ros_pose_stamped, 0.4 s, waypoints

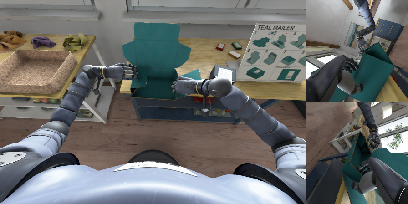R 483 -118 811, 51 -1 -86, 16 98 8, 22, tips 15 28 124, 21 65 125, 4 63 125, -13 64 121, -27 65 109. L 552 136 831, 39 -71 -59, 32 70 -64, 47, tips 15 -16 124, 21 -78 125, 4 -78 125, -13 -78 122, -27 -80 109. Base. Head 3 59. Camera 117 3 1288, 52 3 -85, 5 -100 0
right_pose: {position: {x: 0.4830, y: -0.1175, z: 0.8113}, orientation: {x: 0.087, y: 0.961, z: 0.019, w: 0.262}}
right_gripper: {position: 0.0216}
right_thumb: {thumb_x: 0.0152, thumb_y: 0.0275, thumb_z: 0.1242}
right_index: {index_x: 0.0205, index_y: 0.0651, index_z: 0.1251}
right_middle: {middle_x: 0.0037, middle_y: 0.0631, middle_z: 0.1251}
right_ring: {ring_x: -0.0128, ring_y: 0.0644, ring_z: 0.1213}
right_little: {little_x: -0.0275, little_y: 0.0646, little_z: 0.1089}
left_pose: {position: {x: 0.5516, y: 0.1362, z: 0.8315}, orientation: {x: 0.073, y: 0.888, z: -0.379, w: 0.249}}
left_gripper: {position: 0.0471}
left_thumb: {thumb_x: 0.0151, thumb_y: -0.0160, thumb_z: 0.1241}
left_index: {index_x: 0.0211, index_y: -0.0785, index_z: 0.1252}
left_middle: {middle_x: 0.0041, middle_y: -0.0777, middle_z: 0.1252}
left_ring: {ring_x: -0.0129, ring_y: -0.0782, ring_z: 0.1220}
left_little: {little_x: -0.0275, little_y: -0.0804, little_z: 0.1094}
base: {forward: 0.0000, left: 0.0000, turn_left: 0.000}
head: {pan: 0.054, tilt: 1.023}

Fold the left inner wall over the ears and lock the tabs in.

right_pose: {position: {x: 0.4832, y: -0.1174, z: 0.8055}, orientation: {x: 0.086, y: 0.961, z: 0.018, w: 0.261}}
right_gripper: {position: 0.0095}
right_thumb: {thumb_x: 0.0153, thumb_y: 0.0340, thumb_z: 0.1242}
right_index: {index_x: 0.0205, index_y: 0.0587, index_z: 0.1251}
right_middle: {middle_x: 0.0037, middle_y: 0.0552, middle_z: 0.1252}
right_ring: {ring_x: -0.0126, ring_y: 0.0581, ring_z: 0.1213}
right_little: {little_x: -0.0275, little_y: 0.0584, little_z: 0.1089}
left_pose: {position: {x: 0.5522, y: 0.1377, z: 0.8246}, orientation: {x: 0.072, y: 0.891, z: -0.374, w: 0.248}}
left_gripper: {position: 0.0323}
left_thumb: {thumb_x: 0.0145, thumb_y: -0.0157, thumb_z: 0.1247}
left_index: {index_x: 0.0217, index_y: -0.0648, index_z: 0.1232}
left_middle: {middle_x: 0.0042, middle_y: -0.0779, middle_z: 0.1252}
left_ring: {ring_x: -0.0129, ring_y: -0.0780, ring_z: 0.1219}
left_little: {little_x: -0.0271, little_y: -0.0800, little_z: 0.1095}
